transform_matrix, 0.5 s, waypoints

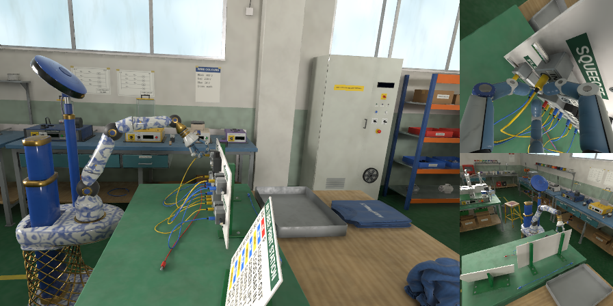R 682 37 240, 66 -15 -74, 18 -92 35, 24, tips 0 -20 133, 18 10 133, -17 10 133. Base. Camera 594 -1508 647, 15 96 -24, 99 -14 4
matrix: 0.733 0.178 0.657 0.682 0.360 -0.921 -0.152 0.037 0.577 0.347 -0.739 0.240; gripper: 0.024; thumb: 0.000 -0.020 0.133; index: 0.018 0.010 0.133; middle: -0.017 0.010 0.133
base: 0.000 0.000 0.000

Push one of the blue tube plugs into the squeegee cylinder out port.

matrix: 0.729 0.236 0.642 0.667 0.419 -0.896 -0.146 0.038 0.541 0.376 -0.752 0.242; gripper: 0.026; index: 0.019 0.011 0.133; middle: -0.018 0.011 0.133
